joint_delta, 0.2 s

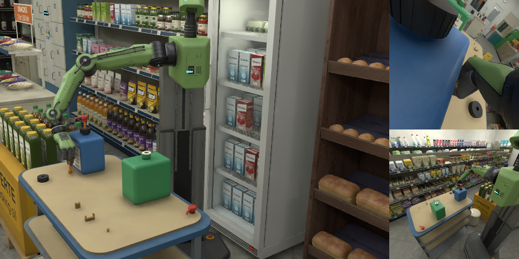R joints -56 83 62 41 65, 257 -610 67, 0 1 -100, 93 37 0, 0, tips 15 36 124, 16 55 125, 6 44 70, -10 40 61. Torso joints 846. Base. Camera 2187 -602 801, -92 27 -29, 28 96 2

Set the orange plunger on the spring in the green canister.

R488521478556470500t501511497i502489496m500500498r500500498 B500500500
